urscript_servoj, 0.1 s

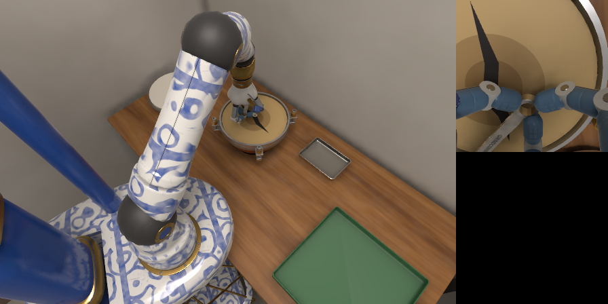R joints -28 39 24 100 -21 47 -94, 390 333 910, -2 -3 -100, -91 42 1, 15, tips 0 -19 132, 12 4 131, -11 8 131. Torso joints 567. Base. Camera 172 -254 1642, 14 54 -83, 93 -35 -7
servoj([-0.4802, 0.6870, 0.4182, 1.7518, -0.3683, 0.8191, -1.6323])
rq_move(229)
set_thumb([0.000, -0.019, 0.132])
set_index([0.012, 0.004, 0.131])
set_middle([-0.011, 0.008, 0.131])
set_torso([0.567])
set_base([0.000, 0.000, 0.0000])

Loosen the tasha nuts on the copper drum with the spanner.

servoj([-0.4581, 0.6369, 0.4203, 1.8240, -0.3581, 0.7905, -1.6182])
rq_move(255)
set_thumb([0.001, -0.001, 0.116])
set_index([0.002, -0.006, 0.122])
set_middle([-0.007, -0.008, 0.121])
set_base([0.000, 0.000, -0.0001])
